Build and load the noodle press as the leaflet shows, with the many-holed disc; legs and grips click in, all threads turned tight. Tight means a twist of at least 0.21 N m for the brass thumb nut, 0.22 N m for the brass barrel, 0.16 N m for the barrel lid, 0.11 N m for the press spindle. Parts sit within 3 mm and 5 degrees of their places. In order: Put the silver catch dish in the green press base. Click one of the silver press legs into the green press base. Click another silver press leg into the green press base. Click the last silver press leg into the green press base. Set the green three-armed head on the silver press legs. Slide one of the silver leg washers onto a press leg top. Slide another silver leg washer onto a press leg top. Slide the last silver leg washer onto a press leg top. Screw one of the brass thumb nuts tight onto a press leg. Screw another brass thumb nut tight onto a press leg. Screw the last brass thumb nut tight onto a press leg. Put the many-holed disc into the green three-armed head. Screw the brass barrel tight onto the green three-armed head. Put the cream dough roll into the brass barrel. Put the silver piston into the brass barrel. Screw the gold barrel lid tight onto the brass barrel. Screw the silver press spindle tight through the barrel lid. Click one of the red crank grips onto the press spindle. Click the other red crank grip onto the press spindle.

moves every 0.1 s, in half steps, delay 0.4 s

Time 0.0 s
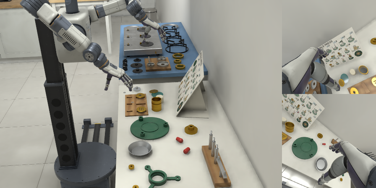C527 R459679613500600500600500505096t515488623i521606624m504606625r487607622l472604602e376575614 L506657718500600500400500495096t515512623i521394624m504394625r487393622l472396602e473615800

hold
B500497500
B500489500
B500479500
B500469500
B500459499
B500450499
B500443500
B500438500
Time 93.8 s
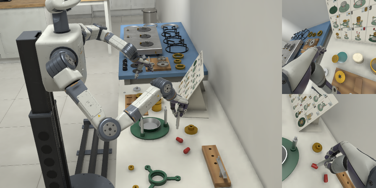C527 R530717612500600500584500555007t515537624i523558625m505559625r490542556l478541551e451698549 L489717728500600500433500425096t515528614i521378614m504377615r488378612l471381591e417656771

R410500593500498502500
R414504592e497512550
R416510588e501506544
R430520571e492510541
R446532557e478516534
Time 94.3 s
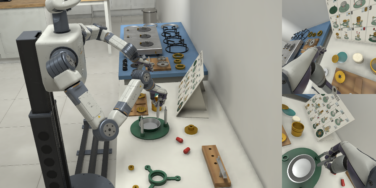C527 R508717635500600500583500555007t515537624i523558625m505559625r490543556l478541551e447706561 L489717728500600500433500425096t515528614i521378614m504377615r488378612l471381591e417656771

R468542533
R487544513
R498528500
R500510498
Rt500517494
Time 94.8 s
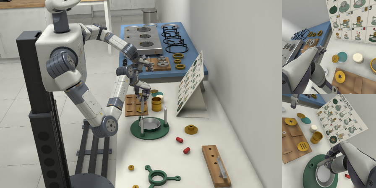C527 R487720657500600500583500556007t515537624i523558625m505559625r490543556l478541551e444709573 L489717728500600500433500425096t515528614i521378614m504377615r488378612l471381591e418656771

hold
hold
R498500500503500494500
R494502499503500490500
R494504499
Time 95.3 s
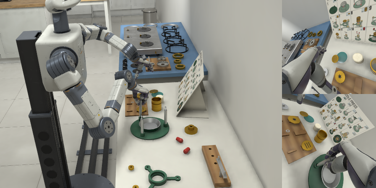C527 R484727660499600500583501556007t515537624i523558625m505559625r490543556l478541551e441711573 L489717728500600500433500425096t515528614i521378614m504377615r488378612l471381591e417656771

R498506500
R500506500
R500506500
R500506500
R500508500
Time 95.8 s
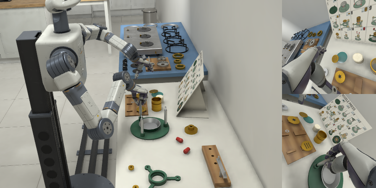C527 R483728660504600501583496556007t515536624i523558625m505559625r490543556l478541551e439711571 L489717728500600500433500425096t515528614i521378614m504377615r488378612l471381591e417656771

R500508500
R500510500
R500510500
R500508500
R500508500
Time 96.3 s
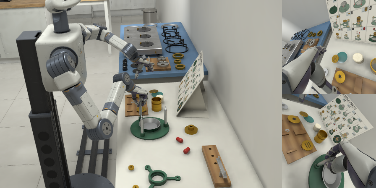C527 R483729660504600501583496556007t515536624i523558625m505559625r490543556l478541551e438712571 L489717728500600500433500425096t515528614i521378614m504377615r488378612l471381591e417656771

R500510500
R498510500
R498510500
hold
hold
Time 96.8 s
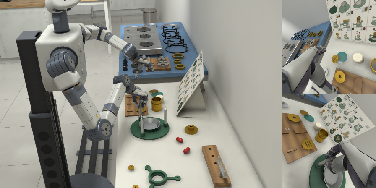C527 R483732660504600501583496556007t515536624i523558625m505559625r490543556l478541551e437712570 L489717728500600500433500425096t515528614i521378614m504377615r488378612l471381591e417656771

R500500500500500500500
hold
hold
hold
hold
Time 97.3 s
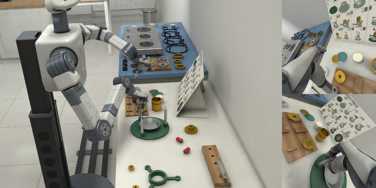C527 R483734660504600501583496556007t515536624i523558625m505559625r490543556l478541551e437712570 L489717728500600500433500425096t515528614i521378614m504377615r488378612l471381591e417656771

hold
R502502500t501521492i498489495m500488494
R500506500t501522491i498488495
R500510500
R500514498t501523491
R500518498
R500520498
R500524498
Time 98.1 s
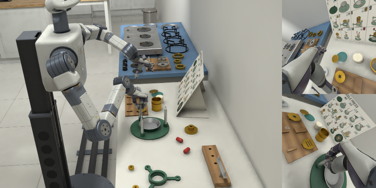C527 R483734660504600501583496556007t515536624i523557625m506558625r490543556l478541551e437712570 L489717728500600500433500425096t515528614i521378614m504377615r488378612l471381591e417656771

R500526500
R502500502500500500500t504525489i498491496m500489495
R502498500
hold
R502500502500500500500
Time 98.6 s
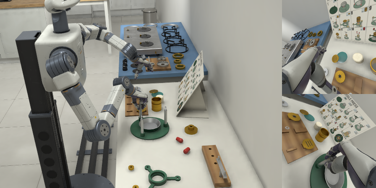C527 R483735660505600502583495556007t514536624i523557624m506558624r490543556l478541551e436713570 L489717728500600500433500425096t515528614i521378614m504377615r488378612l471381591e417656771

hold
hold
R502500500
hold
hold
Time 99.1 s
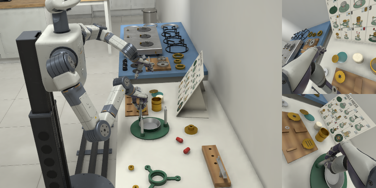C527 R483735660505600502583495556007t515536624i523557624m506559625r490543556l478541551e436713570 L489717728500600500433500425096t515528614i521378614m504377615r488378612l471381591e417656771

hold
hold
R500500500
Rt502525490
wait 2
Rt501516494i499493498m499492497
R502502502500502502500t500504499i500498500m500498500
Rt500498500i500502500m500501500
Rt500497500i500504500m501504500
R500500502t500493500i500508500m500507500r500499501l500500501
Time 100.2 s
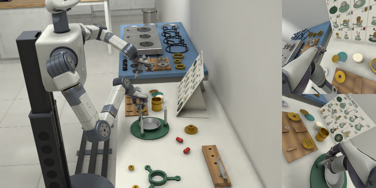C527 R483735660505600502583495556007t515536624i523557624m506559625r490543556l478541551e436713569 L489717728500600500433500425096t515528614i521378614m504377615r488378612l471381591e417656771

Rt500490500i500512501m500511500r500498504
R500494500i500507500m500507500l500498505
R500486498t500496500i500503500m500503500r500498507l500499503
R500468500r500499505
R500452500r500500504l501498503
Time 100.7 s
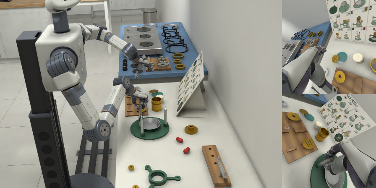C527 R483735660504600502583496555015t515532624i524561625m507562625r490543556l478541551e436713570 L489717728500600500433500425096t515528614i521378614m504377615r488378612l471381591e417656771

R500444500i500501500r500500502l501498503
R500444498t500494500i500507500m500506500r500500502
R504444482498496500500t500482500i500518500m500518500l500500502
R508448459498492500500t501471500i500529500m500529500
R516468421500488502500t501471499i500528500m500531500
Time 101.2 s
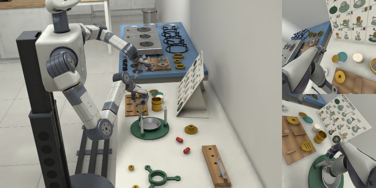C527 R483728660504600502583496555029t515525624i524568625m506569625r490540564l478540556e438712571 L489717728500600500433500425096t515528614i521378614m504377615r488378612l471381591e417656771

R519492391500484502500t500479498l500501501
R521510378500480502500e480470365
R519516375500476502500t500496499i500503499e473458358
R521520374500474502500
R521524374500472502500
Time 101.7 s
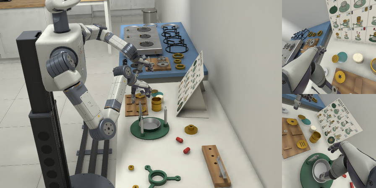C527 R486715648504600502579496561092t515494625i524600625m507601626r490540566l479538559e443709566 L489717729500600500433500425096t515528614i521378614m504377615r488378612l471381591e417656771

R523524376500472502500
R523526374500472502500
R521528376500470502500
R521528376500470502500
R521528376498470502500
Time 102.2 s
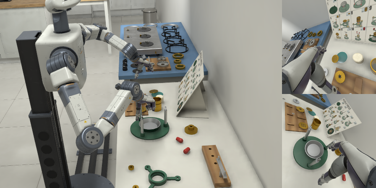C527 R491720614502600502562497578096t515488623i524605624m506606625r490540566l479539560e434697530 L489717728500600500433500425096t515528614i521378614m504377615r488378612l471381591e417656771

R521530378498472502500e479462470
R521532376500472502500
R521534378500472502500
R521534379498476500500
R520538385498478500500
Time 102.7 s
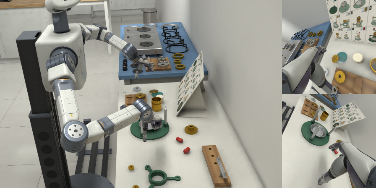C527 R497727580500600501539499592096t515488623i524605624m506606625r490540566l479539560e425677509 L489717728500600500433500425096t515528614i521378614m504377615r488378612l471381591e417656771

R517542399498482500500
R512550421498486500500
R507556452498490500500
R504556482
R500536498
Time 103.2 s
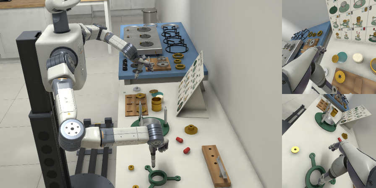C527 R503737547500600501518499598096t515488623i524605624m506606625r490540566l479539560e424674506 L489717728500600500433500425096t515528614i521378614m504377615r488378612l471381591e417656771

R500512502
hold
R500500500
hold
R500508498
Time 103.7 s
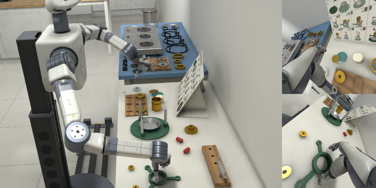C527 R504749539500600500512500599096t515488623i524605624m506606625r490540566l479539560e428679511 L489717728500600500433500425096t515528614i521378614m504377615r488378612l471381591e417656771

R498518498
R498524500
R500524500
R500520500
R500514500
hold
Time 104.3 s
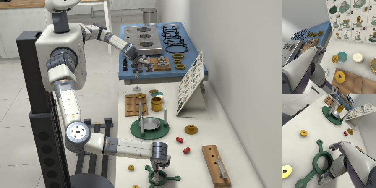C527 R504750538500600500512500599096t515488623i524605624m506606625r490540566l479539560e428680511 L489717728500600500433500425096t515528614i521378614m504377615r488378612l471381591e417656771

R500502500
Rt500505501i500493501m500495500
Ri500491501
Rt500505501m500495500
Rt500507500i500494500m500495500
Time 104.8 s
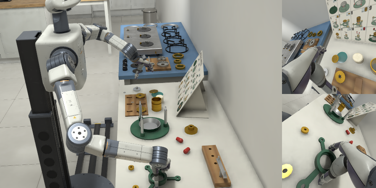C527 R504755538500600500512500599096t515488623i524605624m506606625r490540566l479539560e428682513 L489717728500600500433500425096t515528614i521378614m504377615r488378612l471381591e417656771

Ri500495500m500495500
Rt500505500i500495500m500495500
Rt500506500i500500501m500495500
Rt500502500m500495500
Rm500495500
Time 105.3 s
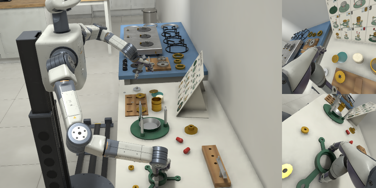C527 R504755538500600500512500599089t515494624i524596625m506600625r490540566l479539560e428682513 L489717728500600500433500425096t515528614i521378614m504377615r488378612l471381591e417656771

Rt500506501i500498500m500498500
Rt500517501i499493500m500493500r500500498l500500498
Rt501527499i499488500m500488499r500500497l501500497
Rt501530499i499487501m500486499
Rt501529498i499487501r500500497l501501497
Ri499486501m500486499r500500497
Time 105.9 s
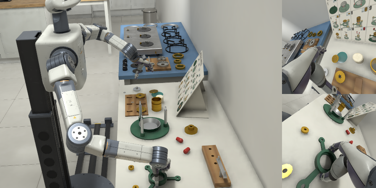C527 R504755538500600500512500599080t515500624i524594626m506594625r490540566l478539560e428682513 L489717728500600500433500425096t515528614i521378614m504377615r488378612l471381591e417656771

Rl500500498
Rr500500497l500500498
R500496502
R500476502r500501497l500501498
R500450504
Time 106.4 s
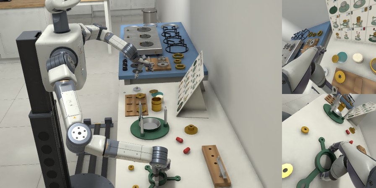C527 R504755538500600500512500599077t515502624i524594626m506593625r490540561l479540555e428682513 L489717728500600500433500425096t515528614i521378614m504377615r488378612l471381591e417656771

R500422518
R498406540r499501499l500501498
R495406570500498500500e498466480
R492414596
R492424614500498500500r500501499
R492432618502498500500
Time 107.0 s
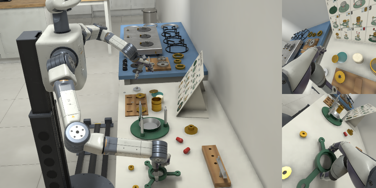C527 R504746540500600500512500599077t515502624i524594626m506594625r491541557l479541553e427678510 L489717728500600500433500425096t515528614i521378614m504377615r488378612l471381591e417656771

R491438624502498500500
R491442624500498500500
R491446624500498500500
R491446626502496500500
R491448628
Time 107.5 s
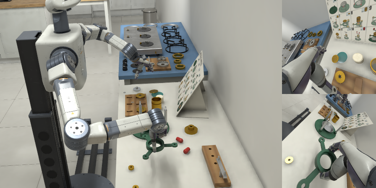C527 R502727562500600499511501599077t515502624i524594626m506594625r490542556l478542551e429674508 L489717728500600500433500425096t515528614i521378614m504377615r488378612l471381591e417656771

R491452626502498500500
R489458628
R488462630502498500500
R488474630
R491492622500498500500
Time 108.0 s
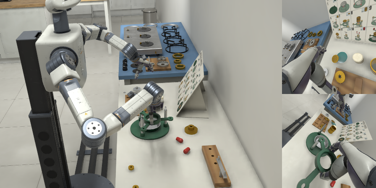C527 R500712596500600499508501600077t515502624i524594626m506594625r490542556l478542551e444681520 L489717728500600500433500425096t515528614i521378614m504377615r488378612l471381591e418656771

R492526592
R496552556
R498562524
R497552506502498498500
R498530498
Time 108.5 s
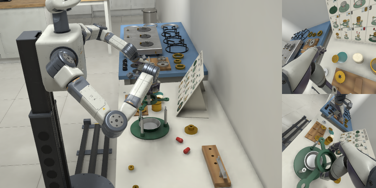C527 R497705633499600499506501600077t515502624i524594626m506594625r490542556l478542551e461686544 L489717728500600500433500425096t515528614i521378614m504377615r488378612l471381591e418656771

hold
R500496500
hold
hold
R500500498500502500500
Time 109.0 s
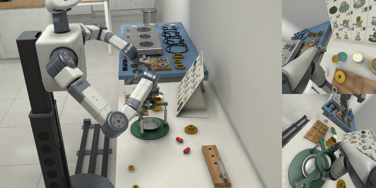C527 R496718641499600500505500600077t515502624i524594626m506594625r490542556l478542551e459692549 L489717728500600500433500425096t515528614i521378614m504377615r488378612l471381591e418656771

R500502498
R498504500
R498504500
R500504500
R500504500
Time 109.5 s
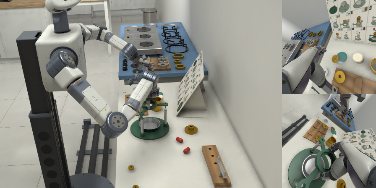C527 R496718641500600500506500600077t515502624i524594626m506594625r490542556l478542551e459692549 L489717728500600500433500425096t515528614i521378614m504377615r488378612l471381591e417656771

R500504500
R498506500
R498506500i498485501r500501500
R498506500
R500506500
